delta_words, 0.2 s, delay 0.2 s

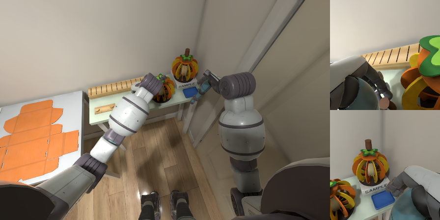R 164 547 434, -47 88 9, 41 12 91, 119, tips 21 -14 152, 30 130 154, 6 130 155. L -144 700 503, 0 100 -1, 80 0 -60, 17, tips 21 -37 153, 34 -75 155, 9 -76 154. Base. Camera 759, 0 86 51, 100 0 0

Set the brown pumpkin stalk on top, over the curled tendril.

R right 0 L right 2 up 14 away 1 cw 1 close 15t501487497i499508498m500504498 B500500500
